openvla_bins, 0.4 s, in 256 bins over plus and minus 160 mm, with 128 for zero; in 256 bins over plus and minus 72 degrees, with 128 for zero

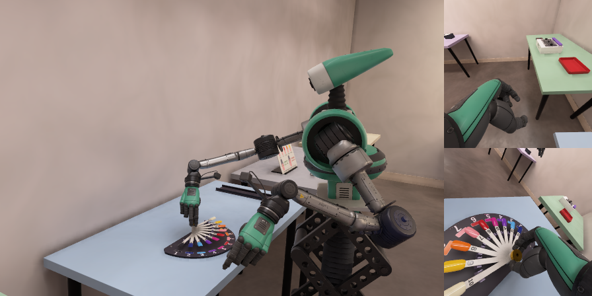R -112 295 1537, -3 98 20, -2 20 -98, 21, tips 16 28 125, 24 64 126, 6 64 125, -10 40 64, -21 39 58. L 17 274 941, -55 78 29, 22 -21 95, 21, tips 15 -22 124, 15 -72 125, 7 -44 74, -9 -40 66, -21 -39 60. Base. Camera 677, 4 -98 -20

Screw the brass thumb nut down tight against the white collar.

129 129 129 126 162 135 15 128 130 127 128 128 128 128 128 128 128 128 127 128 129 127 128 128 128 128 128 128 57 128 128 128 128 128 128 128 128 128 128 128 128 128 128 128 128 128 128
